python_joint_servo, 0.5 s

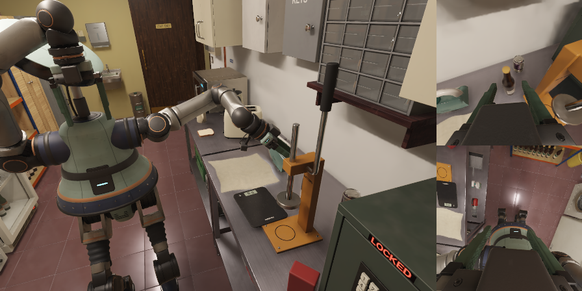R joints 159 -7 -107 55 -20 111 -115, 280 53 452, 0 0 -100, 0 -100 0, 80. L joints 40 109 -36 112 -123 80 -98, 359 640 224, 30 70 -65, 92 -39 0, 56. Torso joints 246. Camera 946 169 668, -83 29 -48, 35 93 -6
right.servo_j([2.767, -0.117, -1.872, 0.958, -0.346, 1.934, -2.014])
right.gripper.move(0.080)
left.servo_j([0.693, 1.906, -0.620, 1.963, -2.148, 1.402, -1.705])
left.gripper.move(0.056)
torso.move(0.246)

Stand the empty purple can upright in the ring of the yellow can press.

left.servo_j([0.644, 1.850, -0.617, 1.889, -2.248, 1.408, -1.641])
